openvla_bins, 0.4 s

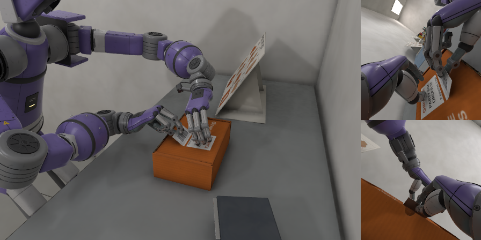R -7 33 763, 84 54 2, 47 -71 -52, 0, tips 15 42 124, 23 53 125, 7 53 125, -10 43 56. L 58 51 726, 23 97 2, 34 -10 93, 27, tips 12 -29 123, 21 -71 125, 4 -71 125, -12 -71 122. Base. Camera 1336, 0 -88 -47

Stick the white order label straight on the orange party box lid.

128 127 127 128 128 128 0 127 119 131 129 133 130 129 134 131 128 128 128 128 128 128 128 128 128 113 130 132 129 128 128 128 128 128 128 128 128 128 128 128 128
